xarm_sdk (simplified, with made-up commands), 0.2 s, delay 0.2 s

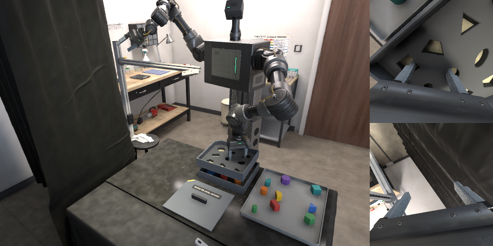R 528 -470 657, 60 -62 -50, 80 44 41, 110. L 324 264 99, -1 0 -100, 84 -55 -1, 73. Base. Camera 1201 874 815, -58 -69 -43, -75 66 -4
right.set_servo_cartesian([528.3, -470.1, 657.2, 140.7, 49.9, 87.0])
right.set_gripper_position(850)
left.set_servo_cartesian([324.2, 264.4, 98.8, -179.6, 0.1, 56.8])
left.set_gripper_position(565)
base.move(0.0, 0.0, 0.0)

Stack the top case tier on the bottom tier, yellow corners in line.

right.set_servo_cartesian([528.2, -471.1, 657.0, 140.7, 49.9, 87.0])
left.set_servo_cartesian([321.6, 273.7, 88.7, -180.0, 0.0, 56.9])
left.set_gripper_position(489)
